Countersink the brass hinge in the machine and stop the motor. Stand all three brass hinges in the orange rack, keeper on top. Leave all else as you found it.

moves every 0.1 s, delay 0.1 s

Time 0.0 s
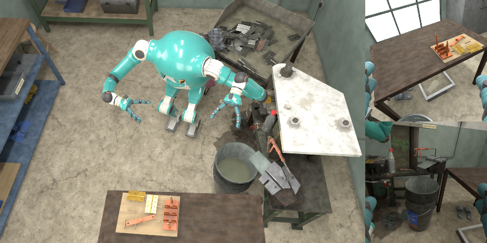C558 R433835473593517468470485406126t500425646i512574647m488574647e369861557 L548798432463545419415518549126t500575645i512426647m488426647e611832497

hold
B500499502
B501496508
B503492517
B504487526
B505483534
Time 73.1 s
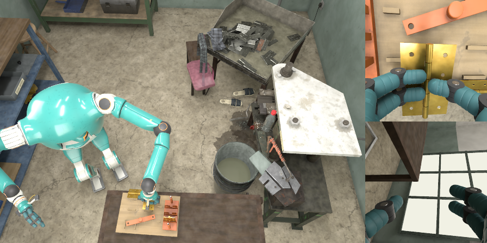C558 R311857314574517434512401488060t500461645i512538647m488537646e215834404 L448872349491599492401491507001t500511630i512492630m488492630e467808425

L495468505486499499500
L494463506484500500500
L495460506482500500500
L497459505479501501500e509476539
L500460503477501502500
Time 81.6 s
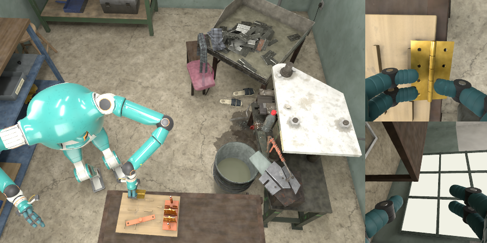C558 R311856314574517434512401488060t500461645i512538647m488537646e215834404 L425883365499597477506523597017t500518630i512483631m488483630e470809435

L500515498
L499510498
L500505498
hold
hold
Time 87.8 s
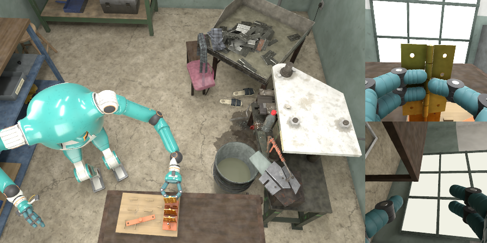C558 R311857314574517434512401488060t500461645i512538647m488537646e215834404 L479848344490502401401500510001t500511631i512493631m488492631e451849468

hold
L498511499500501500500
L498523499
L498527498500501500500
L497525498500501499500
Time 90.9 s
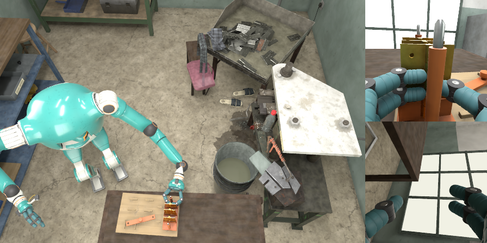C558 R311857314574517434512401488060t500461645i512538647m488537646e215834404 L478874343476502403403500524001t500511631i512492631m488493630e443857453

L499503500t500504500i500496500m500496500
Lt500505500i500495500m500495500
Lt500507499i500492500m500490500
Lt500504499i500493500m500490500
Li500494500m500492501
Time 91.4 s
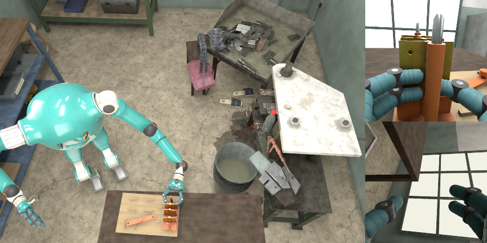C558 R311857314574517434512401488060t500461645i512538647m488537646e215834404 L478875343475502403403500525012t500516630i512487631m488487630e442857453

Li500498500m500494501
hold
Lm500497502
L501499500m500498502
L501496500m500499502
L500490500e505496505
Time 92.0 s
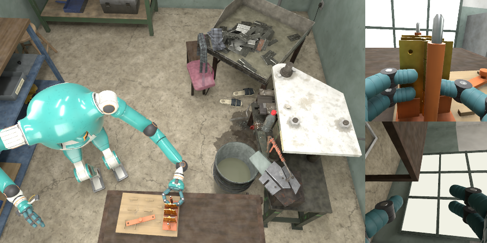C558 R311857314574517434512401488060t500461645i512538647m488537646e215834404 L478874344476502403403500524020t500519630i512482631m488480630e442857454

L500478500m500500502e508494510
L500466500e510492513
L500455501m500501501e514488515
L497450498501502499500m500502499e519483513
L478465485506509493500m500503499e525476500
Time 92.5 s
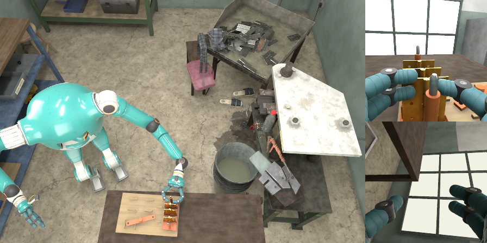C558 R311857314574517434512401488060t500461645i512538647m488537646e215834404 L478860343475502403403500525020t500519630i512482631m488480632e447853460

L456485472513517485500m500502499
L443495465520519477500
L439500465524517472500
L445509472527515470500
L455518480530515471500
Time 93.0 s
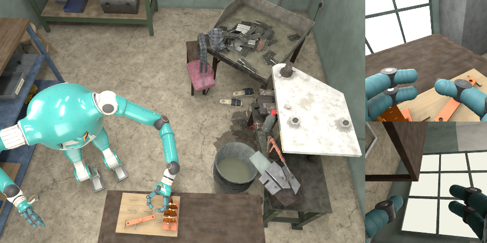C558 R311857314573517434512401488060t500461645i512538647m488537646e215834405 L454851329458539418417518552019t500519630i512482631m488483631e463833450

L470525490531517477500
L482530498530519484500
L489528504526519490500
L493522506521517494500
L497512504513510497500
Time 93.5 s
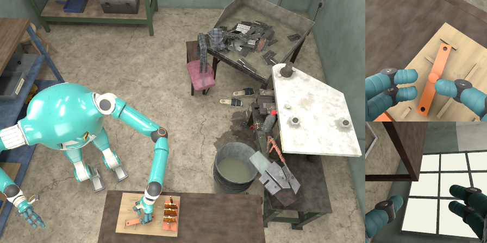C558 R311857314573517434512401488060t500461645i512538647m488537646e215834405 L439866326462587468447508584019t500519630i512483631m488483631e461818419

L499504501
hold
hold
L503502501500492500500t500504500i500496500m500496500
L506504502500485501500t500508500i500492500m500492500
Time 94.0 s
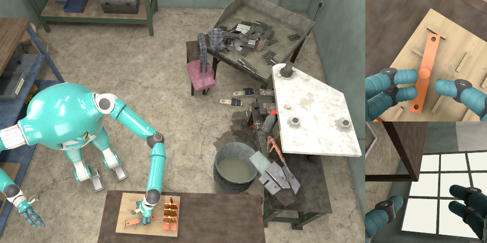C558 R311856314574517434512401488060t500461645i512538647m488537646e215834404 L438869328462591481454500589019t500519630i512483631m488483631e458817413

L507505503499482501500t500507500i500493500
L508505503499482500500
L507505503500482500500
L507505502500482500500
L507505502500482500500
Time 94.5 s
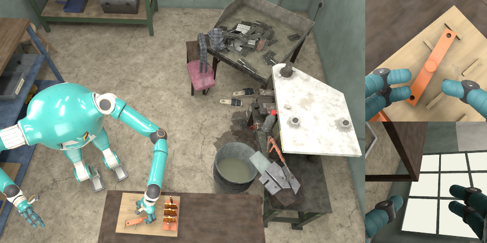C558 R311857314574517434512401488060t500461645i512538647m488537646e215834404 L442872329470591470429500570034t500526630i512475631m488475631e461819420

L508505503500482500500
L508505503500482500500e505499511
L507506503500482500500
L507505503500482500500
L507506502499482500500
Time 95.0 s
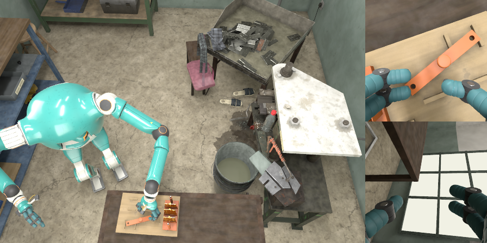C558 R311856314574517434512401488060t500461645i512538647m488537646e215834404 L446875330482591462409500541034t500526630i512475631m488475631e464820426

L507507501499483500500
L506509501500484501500
L504514499500488501500
L501519497500494500500
L500518497
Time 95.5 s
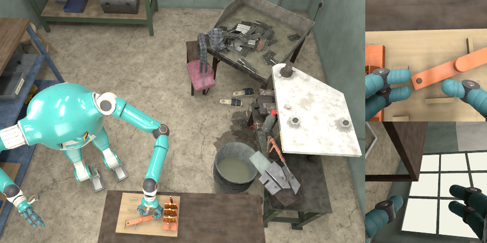C558 R311857314574517434512401488060t500461645i512538647m488537646e215834404 L450880330494590458401499512034t500526630i512475631m488475631e463823429

L500514497
L500509498
hold
hold
hold
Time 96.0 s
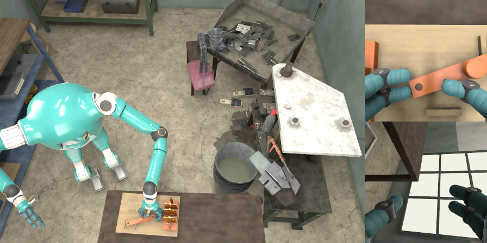C558 R311857314574517434512401488060t500461645i512538647m488537646e215834404 L450886329495590458401500511034t500526630i512475631m488475631e461826427

L501478505e508487504
L502458510e514477509
L502458510
L500471507
L500484503
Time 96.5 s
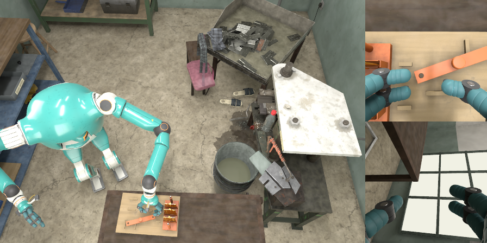C558 R311856314574517434512401488060t500461645i512538647m488537646e215834404 L451872333495590457401500511034t500526630i512475631m488475631e465819430

hold
hold
hold
L501502499500492500500
L502504499500485500500
L501506500500483500500
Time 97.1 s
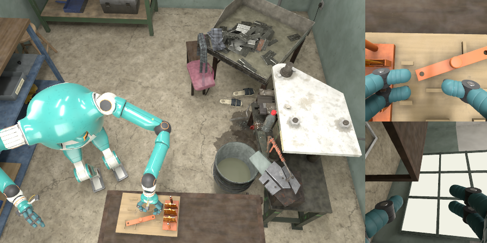C558 R311857314574517434512401488060t500461645i512538647m488537646e215834404 L451869333497590457400500506034t500526630i512475631m488475631e466818431

L501506500500482500500
L502506499500482500500
L502506499500483500500
L502506500501483500500
L501505499500483500500e495504491
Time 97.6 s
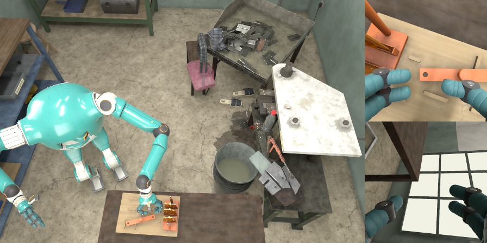C558 R311857314574517434512401488060t500461645i512538647m488537646e215834404 L452872333511590459404500473034t500526630i512475631m488475631e464822429

L501505499500482500500e495503491
L501505499500482500500
L502505499500483500500
L502506499500483500500
L502505499500483500500
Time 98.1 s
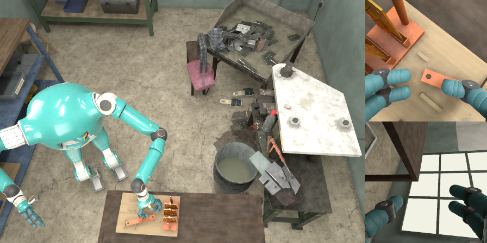C558 R311857314574517434512401488060t500461645i512538647m488537646e215834404 L453876333524591465418500443034t500526630i512475631m488475631e460825424

L502506498501483500500
L502508498501483499500
L502510498500484499500e485516490
L503514498500489500500e484520495
L504519499500495500500e486519499
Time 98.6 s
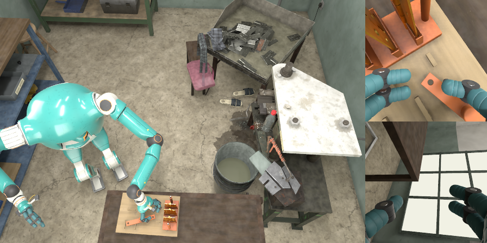C558 R311857314573517434512401488060t500461645i512538647m488537646e215834404 L455879332534591475441500420034t500526630i512475631m488475631e454830418

L504517498e489514501
L502515498e492511501
L501508499
hold
hold
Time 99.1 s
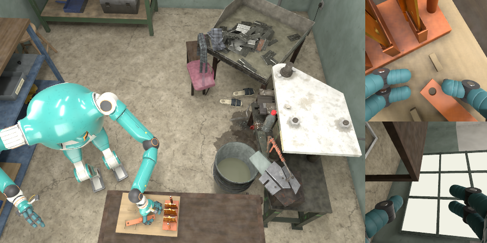C558 R311857314574517434512401488060t500461645i512538647m488537646e215834404 L456888331535591477444500417034t500526630i512475631m488475631e449837418

hold
L496478502
L492458505
L492458505
L494471504
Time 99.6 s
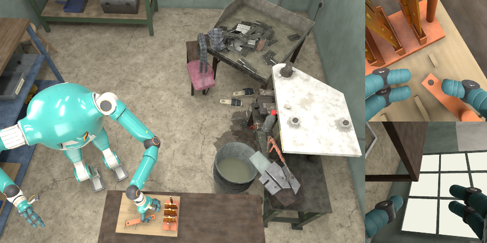C558 R311856314574517434512401488060t500461645i512538647m488537646e215834404 L454876332535590476444500417034t500526630i512475631m488475631e451835418

L498484502
hold
hold
hold
L498501499500507500500e504497503
L496502498500515500500
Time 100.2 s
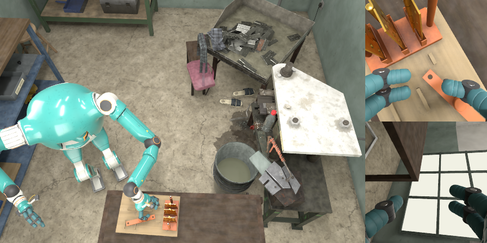C558 R311857314574517434512401488060t500461645i512538647m488537646e215834404 L453870333535591477444500417034t500526630i512475631m488475631e452833417

L495503498500517500500
L496503498500517500500
L496502498500518500500
L496502498500518500500
L496502498500518500500
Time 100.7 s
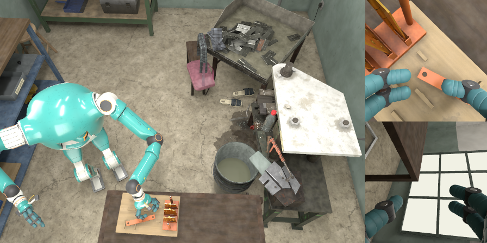C558 R311857314574517434512401488060t500461645i512538647m488537646e215834404 L451872332527591467421501438034t500526630i512475631m488475631e455832421

L496502498500518501500e507495508
L496502499500517501500e507494508
L496502498500517500500e506496506
L496503498500518500500e505497505
L496502498499518500500
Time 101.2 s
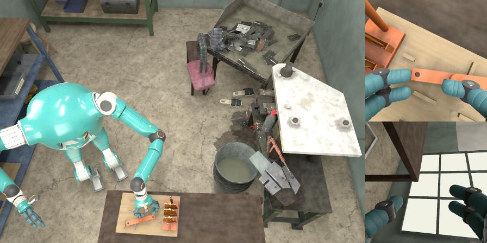C558 R311857314574517434512401488060t500461645i512538647m488537646e215834404 L448873331514591461405500468034t500526630i512475631m488475631e458830425

L496502498499517500500
L496503498500517500500
L496503498500518500500
L496502497500518500500
L496502497500518500500
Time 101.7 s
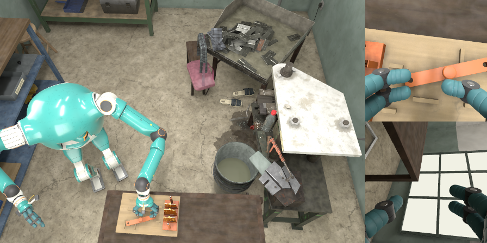C558 R311857314574517434512401488060t500461645i512538647m488537646e215834404 L445874330499591458400500502034t500526630i512475631m488475631e460828427

L496502498500517500500
L496503498500517500500
L496503498500518500500
L495502497500518500500
L495502497500518500500
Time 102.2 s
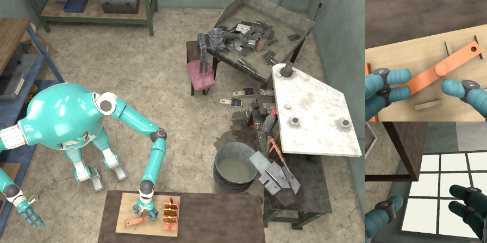C558 R311857314574517434512401488060t500461645i512538647m488537646e215834404 L443876328485591460406500535034t500526630i512475631m488475631e460827425

L496502498500518500500
L496503498500517500500
L496503497500517500500
L495503497501518500500
L496502498501518500500
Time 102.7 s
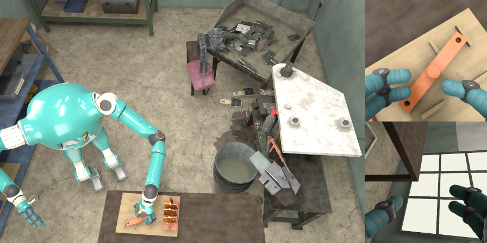C558 R311857314574517434512401488060t500461645i512538647m488537646e215834404 L440877327473590467423500564034t500526630i512475631m488475631e458826420

L496502497500517500500
L496505497500517499500
L494507497500517499500
L495513497500512500500
L495518497500505500500
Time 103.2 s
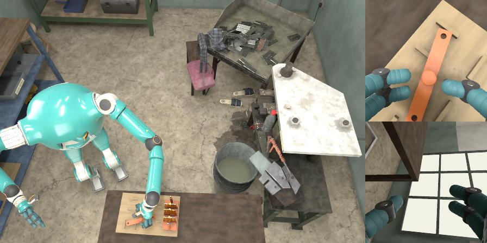C558 R311857314573517434512401488060t500461645i512538647m488537646e215834404 L437879326464591479449500586034t500526630i512475631m488475631e453825412

L496518498500501500500
L497514499
L499508499
hold
hold
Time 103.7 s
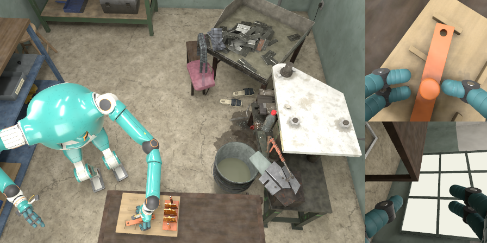C558 R311857314574517434512401488060t500461645i512538647m488537646e215834404 L435887325462591480453499588034t500526630i512475631m488475631e450828410

hold
L505478503e510488504
L509457505
L509458505
L505471504
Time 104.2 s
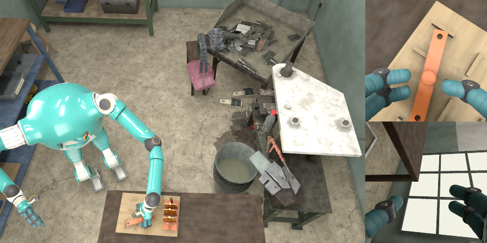C558 R311856314574517434512401488060t500461645i512538647m488537646e215834404 L438875326463591480452500588034t500526630i512475631m488475631e454823411

L503484501
L501495500
hold
hold
L497509500500501500500
L495518499
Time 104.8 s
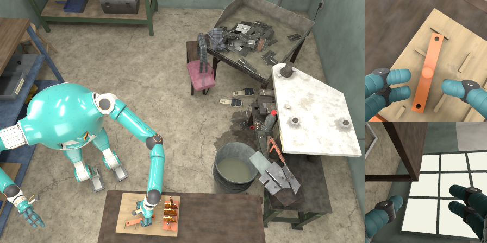C558 R311857314574517434512401488060t500461645i512538647m488537646e215834404 L439870327463591480453500588034t500526630i512475631m488475631e456820412

L494522499
L495521499499500500500
L496519499
L496518498
L497515498
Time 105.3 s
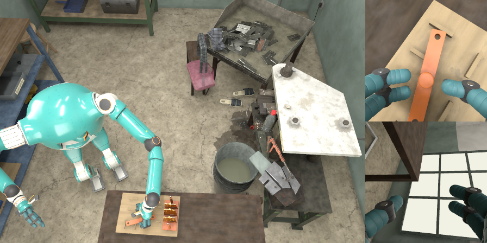C558 R311857314574517434512401488060t500461645i512538647m488537646e215834404 L436880326462590480453500589034t500526630i512475631m488475631e453825412

L498511499
L499506500
L500502500
hold
hold
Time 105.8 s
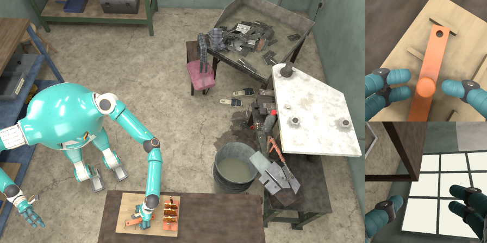C558 R311857314574517434512401488060t500461645i512538647m488537646e215834404 L435885326462590480453500588034t500526630i512475631m488475631e451827411

hold
Lt500494500i500504500m500505500
Li500505500
Lt500495500i500505500m500506500
Lt500497500i500505500m500506500
Li500505500m500506500
Lt500498500i500505500m500506500
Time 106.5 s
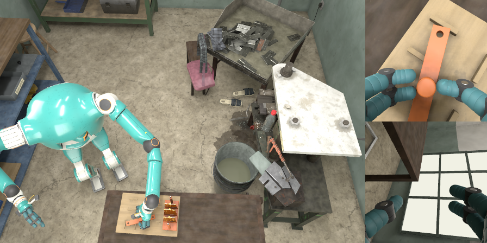C558 R311857314574517434512401488060t500461645i512538647m488537646e215834404 L435885325462590480453500588021t500520630i512481631m488482631e451827411

Lt500497500i500505500m500506500
Lt500501500i500505500m500506500
Li500505500m500500499
Li500505500
Li500505500
